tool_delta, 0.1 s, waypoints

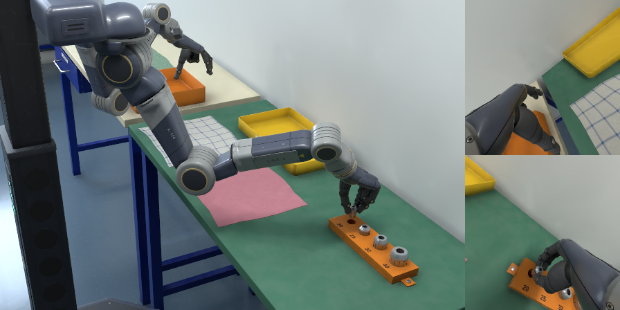R 307 793 1215, 0 100 0, 90 0 45, 12, tips 16 31 124, 24 59 126, 6 57 125, -10 43 56, -22 42 51. L -117 712 1883, 0 100 0, -90 0 -45, 96, tips 15 12 123, 23 -106 124, 6 -106 125, -10 -40 67, -21 -39 60. Base. Camera 858, 1 48 88, 100 -2 0

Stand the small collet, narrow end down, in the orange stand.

R500500517495504500488t502517495i498488496m500495498r500499500l501499501 L500500500501501499500t500500500i500500500m500500500r500501501l500499500 B500501500
